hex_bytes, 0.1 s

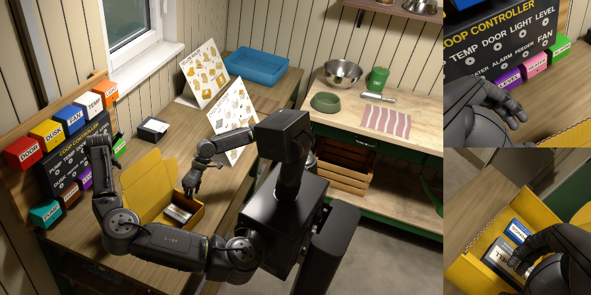R -47 1110 1024, 0 100 0, -54 0 -84, 27, tips 13 20 104, 20 60 105, 5 60 105, -8 34 56, -18 33 50. L -315 879 930, 43 87 22, 81 -27 -52, 22, tips 13 -22 105, 20 -56 106, 5 -56 105, -8 -33 55, -18 -33 50. Base. Camera 1210, 4 64 77, 100 -6 0

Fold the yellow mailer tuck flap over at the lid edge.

801802806800800800A87800800800800800800800800800800800800800800800800800800800800800B9C800800800800800800800800800800800800800800800800800800
